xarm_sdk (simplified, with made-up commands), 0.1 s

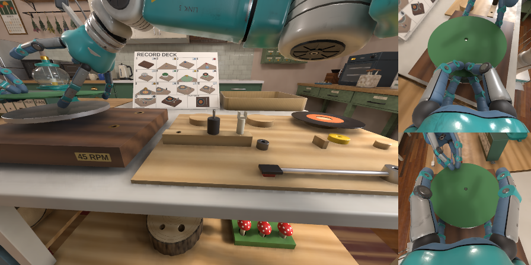R 529 224 148, 26 79 -56, 55 -60 -59, 126, tips 0 -73 123, 73 0 123, 0 72 123, -73 0 123. L 538 352 119, 14 -83 -53, -65 -48 59, 8, tips 0 9 122, 11 0 124, 0 -12 125, -12 0 124. Base. Head -8 23. Camera 170 -13 155, 91 -13 -40, -15 -99 0
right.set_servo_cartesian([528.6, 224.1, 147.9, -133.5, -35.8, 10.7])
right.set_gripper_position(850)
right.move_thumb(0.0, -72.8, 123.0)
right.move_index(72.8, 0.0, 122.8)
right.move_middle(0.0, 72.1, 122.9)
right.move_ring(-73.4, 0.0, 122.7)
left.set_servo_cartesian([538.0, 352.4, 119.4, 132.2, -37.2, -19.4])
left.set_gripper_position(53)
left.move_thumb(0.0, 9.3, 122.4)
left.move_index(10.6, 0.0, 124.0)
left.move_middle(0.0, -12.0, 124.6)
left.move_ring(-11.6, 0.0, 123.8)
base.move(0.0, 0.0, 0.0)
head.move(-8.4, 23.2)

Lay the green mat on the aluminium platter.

right.set_servo_cartesian([528.5, 224.3, 142.0, -133.2, -35.8, 10.8])
right.set_gripper_position(777)
right.move_thumb(0.0, -72.6, 122.5)
right.move_index(73.2, 0.0, 122.6)
right.move_middle(0.0, 64.1, 125.9)
right.move_ring(-74.4, 0.0, 122.3)
left.set_servo_cartesian([538.7, 350.5, 111.3, 132.3, -37.0, -19.4])
left.set_gripper_position(0)
left.move_thumb(0.0, 8.1, 122.0)
left.move_index(4.7, -2.0, 121.3)
left.move_middle(-1.0, -0.9, 118.6)
left.move_ring(-2.6, -2.0, 119.4)
base.move(-0.1, 0.0, 0.0)
head.move(-8.3, 23.2)
